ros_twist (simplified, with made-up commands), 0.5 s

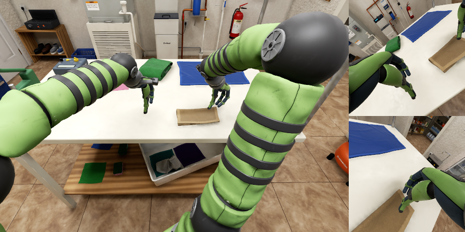R 346 -647 701, 10 7 -99, -27 -96 -9, 36, tips 15 16 147, 23 67 144, 6 66 144. L 501 -380 768, -1 0 -100, -59 81 0, 47, tips 15 -10 147, 23 -71 144, 6 -72 144. Camera 30 -61 1235, 51 -52 -69, -71 -70 0

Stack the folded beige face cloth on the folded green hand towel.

right_twist: {linear: {x: -0.013, y: 0.018, z: -0.014}, angular: {x: 0.02, y: 0.13, z: -0.60}}
right_gripper: {position: 0.036}
right_thumb: {thumb_x: 0.000, thumb_y: 0.000, thumb_z: 0.000}
right_index: {index_x: 0.000, index_y: 0.000, index_z: 0.000}
right_middle: {middle_x: 0.000, middle_y: 0.000, middle_z: 0.000}
left_twist: {linear: {x: 0.000, y: 0.000, z: 0.000}, angular: {x: 0.00, y: 0.00, z: 0.00}}
left_gripper: {position: 0.047}
left_thumb: {thumb_x: 0.000, thumb_y: 0.000, thumb_z: 0.000}
left_index: {index_x: 0.000, index_y: 0.000, index_z: 0.000}
left_middle: {middle_x: 0.000, middle_y: 0.000, middle_z: 0.000}
